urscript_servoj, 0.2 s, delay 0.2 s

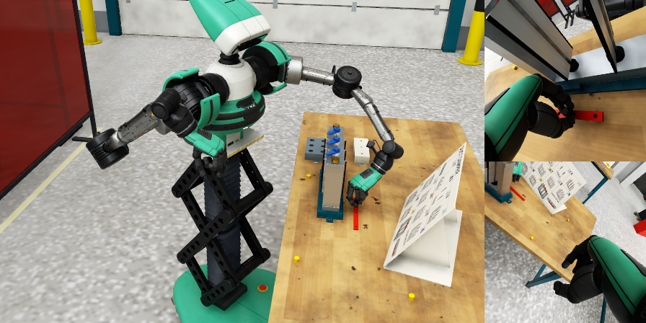R joints 145 111 -105 116 106 -96 -21, 311 -429 352, -2 0 -100, 82 57 -2, 14, tips 15 26 124, 15 67 125, 6 44 74, -10 40 66, -21 39 59. L joints 84 35 -110 68 134 -69 -104, 470 145 32, -1 0 -100, 51 86 0, 8, tips 15 -34 124, 24 -57 126, 6 -57 125, -10 -42 56, -22 -41 51. Torso joints 345. Base. Camera 1082 -1261 1012, -55 68 -49, 78 63 0
servoj([2.5221, 1.9344, -1.8284, 2.0259, 1.8414, -1.6716, -0.3647]) # right
rq_move(217) # right
set_thumb([0.015, 0.026, 0.124]) # right
set_index([0.015, 0.067, 0.125]) # right
set_middle([0.006, 0.044, 0.074]) # right
set_ring([-0.010, 0.040, 0.066]) # right
set_little([-0.021, 0.039, 0.059]) # right
servoj([1.4726, 0.6075, -1.9212, 1.1809, 2.3335, -1.2075, -1.8119]) # left
rq_move(234) # left
set_thumb([0.015, -0.034, 0.124]) # left
set_index([0.024, -0.057, 0.126]) # left
set_middle([0.006, -0.057, 0.125]) # left
set_ring([-0.010, -0.042, 0.056]) # left
set_little([-0.022, -0.041, 0.051]) # left
set_torso([0.345])
set_base([0.000, 0.000, 0.0000])

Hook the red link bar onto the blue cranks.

servoj([2.5210, 1.9373, -1.8296, 2.0286, 1.8399, -1.6703, -0.3653]) # right
set_middle([0.006, 0.043, 0.074]) # right
set_ring([-0.010, 0.040, 0.065]) # right
set_little([-0.021, 0.039, 0.060]) # right
servoj([1.5776, 0.7007, -1.9333, 1.3284, 2.3542, -1.1605, -1.6589]) # left
rq_move(255) # left
set_thumb([0.016, -0.045, 0.121]) # left
set_index([0.022, -0.051, 0.123]) # left
set_middle([0.006, -0.053, 0.123]) # left
set_ring([-0.011, -0.042, 0.056]) # left
set_little([-0.021, -0.041, 0.052]) # left
set_torso([0.346])
set_base([0.000, 0.000, -0.0001])
